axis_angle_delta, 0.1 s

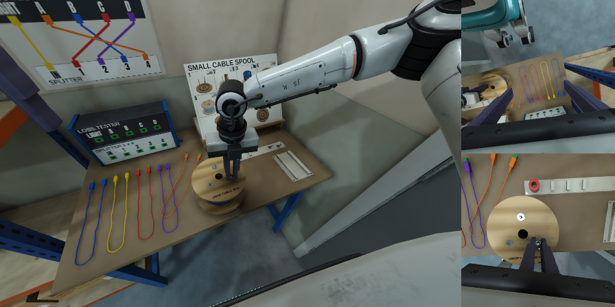R 430 -107 114, 1 0 -100, -8 -100 0, 12. L 379 231 405, 0 0 -100, 0 100 0, 128. Base. Camera 146 -22 518, 67 -19 -72, -28 -96 0

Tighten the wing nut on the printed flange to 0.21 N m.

right position: -0.1 0.0 -0.9; rotation: 0.00 0.02 -1.00 29.0; gripper: 0.0
left position: 0.1 0.0 0.0; rotation: -0.10 0.95 -0.30 0.1
base: 0.0 0.0 0.0
